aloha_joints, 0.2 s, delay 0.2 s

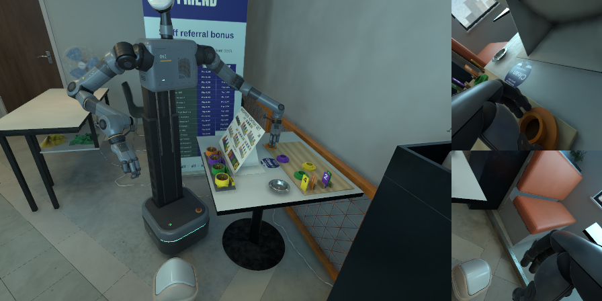R joints -37 47 -2 129 26 -46 18, 375 -369 914, -1 -2 -100, 100 9 -1, 34, tips 17 22 123, 26 72 125, 6 72 124, -13 40 67. L joints 0 53 -2 54 100 -66 -94, 376 574 788, -1 -1 -100, -66 75 0, 56, tips 17 -11 124, 27 -84 125, 6 -82 125, -13 -40 67. Torso joints 790. Base. Camera 1244 -603 1484, -66 58 -48, 64 77 5
[-0.001, 0.930, -0.029, 0.937, 1.749, -1.152, -1.646, 0.58, 0.017, -0.011, 0.124, 0.027, -0.084, 0.125, 0.006, -0.082, 0.125, -0.013, -0.040, 0.067, -0.646, 0.820, -0.044, 2.247, 0.459, -0.811, 0.318, 0.35, 0.017, 0.022, 0.123, 0.026, 0.072, 0.125, 0.006, 0.072, 0.124, -0.013, 0.040, 0.067, 0.790, 0.000, 0.000, 0.000]

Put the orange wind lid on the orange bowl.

[0.002, 0.927, -0.031, 0.931, 1.746, -1.150, -1.650, 0.44, 0.017, -0.016, 0.124, 0.027, -0.077, 0.125, 0.006, -0.073, 0.125, -0.013, -0.040, 0.067, -0.645, 0.820, -0.044, 2.246, 0.460, -0.811, 0.318, 0.36, 0.017, 0.021, 0.123, 0.026, 0.073, 0.125, 0.006, 0.072, 0.124, -0.013, 0.040, 0.067, 0.790, 0.000, 0.000, 0.000]
